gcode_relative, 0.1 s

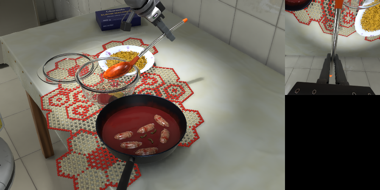R 512 505 213, 48 38 -79, -62 78 0, 11. Camera 601 -445 718, -14 77 -62, 98 18 0

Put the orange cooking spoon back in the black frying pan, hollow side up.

G91 G1 X9.8 Y-19.1 Z-7.3 A-1.0 B1.5 C0.0 S0.0
